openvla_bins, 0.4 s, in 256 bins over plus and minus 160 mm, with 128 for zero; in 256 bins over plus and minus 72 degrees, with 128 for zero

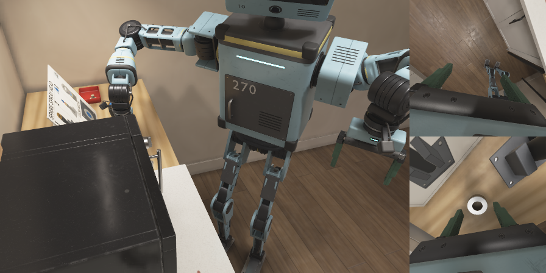R -325 7 1316, -4 80 60, 15 -59 80, 68. L 372 80 768, -3 80 60, -87 -32 38, 110. Base. Camera 1710, 4 -80 -60

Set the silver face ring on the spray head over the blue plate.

127 145 139 128 128 128 154 128 128 128 128 128 128 255 128 128 128
